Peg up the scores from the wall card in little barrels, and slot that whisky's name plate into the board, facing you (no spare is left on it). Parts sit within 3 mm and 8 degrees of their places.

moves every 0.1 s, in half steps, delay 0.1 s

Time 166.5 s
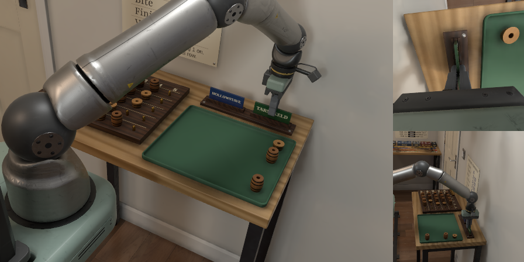C537 R568658492500600500456500410004e514560431

R500498500
R500482500
R500464500
R500452500
R499452502
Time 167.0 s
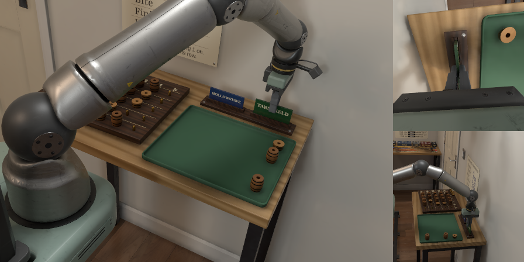C537 R568655492500600500456500410004e513558431

R497456500
R492462504
R468474515499498502500
R439484529
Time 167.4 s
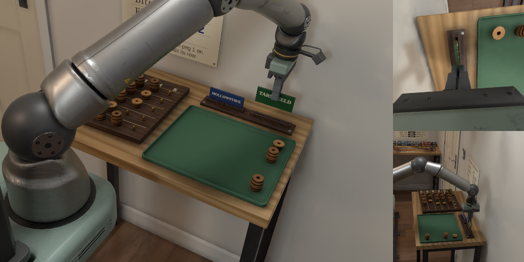C537 R568644492500600500456500410004e511554429

R417492539
R407496544500500503500
R403498546
R402500545
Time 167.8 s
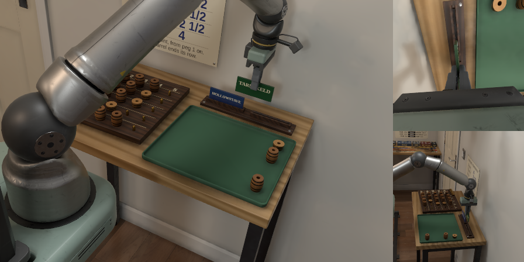C537 R551642500499600500457500410004e504547432

R402500545502498501500
R402500545
R403500546500500503500
R403500546500500503500
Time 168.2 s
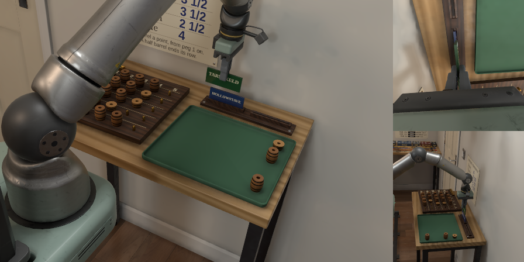C537 R529642510498600501457500410004e495543437

R403500546
R402498545502498501500
R403500546502498504500
R404500545
